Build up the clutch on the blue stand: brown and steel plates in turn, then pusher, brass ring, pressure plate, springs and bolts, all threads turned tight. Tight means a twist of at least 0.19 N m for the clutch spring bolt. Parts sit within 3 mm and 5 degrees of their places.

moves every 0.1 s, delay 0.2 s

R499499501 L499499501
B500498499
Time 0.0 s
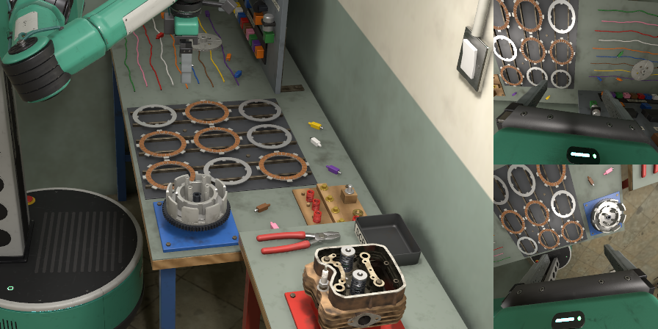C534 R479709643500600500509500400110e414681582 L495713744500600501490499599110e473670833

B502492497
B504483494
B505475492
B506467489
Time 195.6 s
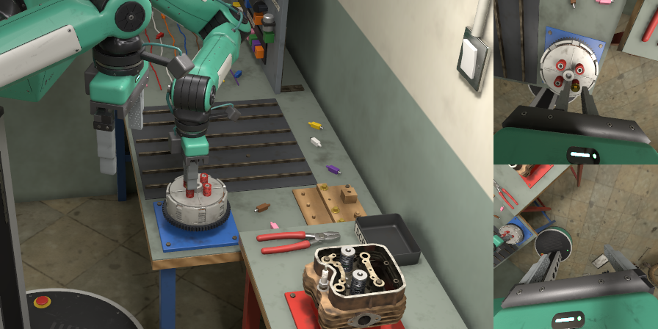C534 R466663493500600500480500402110e385634454 L484756602500600500536500407023e497710694

L499500501500488500500
hold
hold
L499500501500501500483
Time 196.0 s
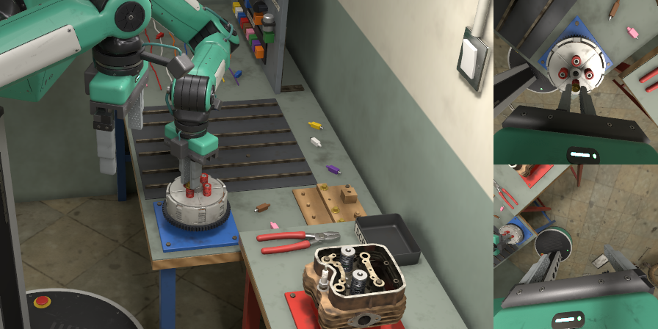C534 R466663493500600500480500402110e385634454 L484756602500600499576500435017e492716694

hold
hold
hold
L500500501500504500500
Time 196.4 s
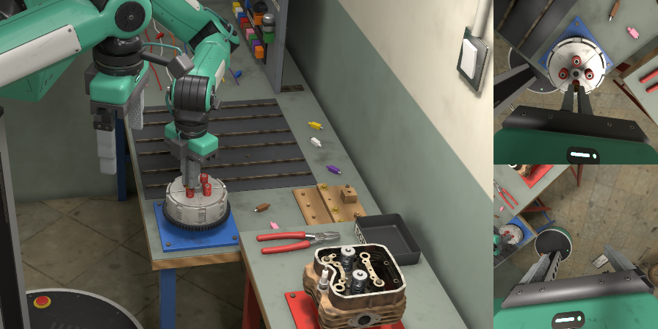C534 R466663493500600500480500402110e385634454 L484756602500600500575500434009e492716694

L500500501500522499500
L500500501500542499500
L500500501500552499500
L500500500499554499500
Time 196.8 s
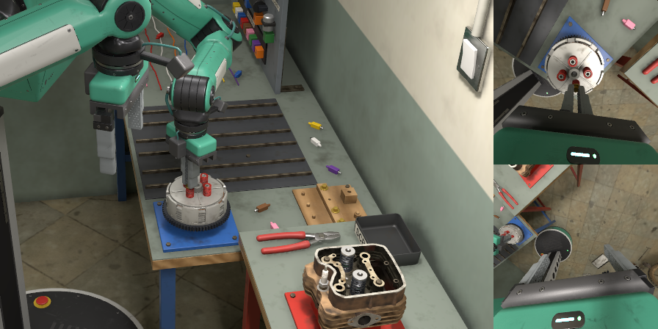C534 R466663493500600500480500402110e385634454 L484756602500600500559500419009e493714694

L500500500499555499500e519474498
L500500500499555499500
L500500500499555499500
L499499500499555499500
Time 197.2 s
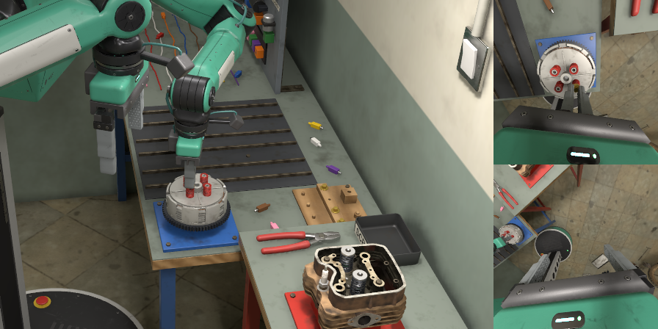C534 R466663493500600500480500402110e385634454 L484757603500600500484500401009e501705694

L499499500499555499500
L499499500499554499500
L499499500499554499500
L499499499499555499500e512476492
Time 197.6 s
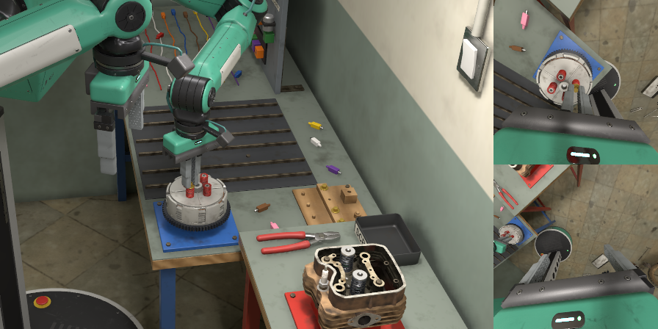C534 R466663493500600500480500402110e385634454 L484757603500600500417500444009e507695692

L499499499499555499500
L499499499499555500500
L498499499499554500500
L498499499499555499500
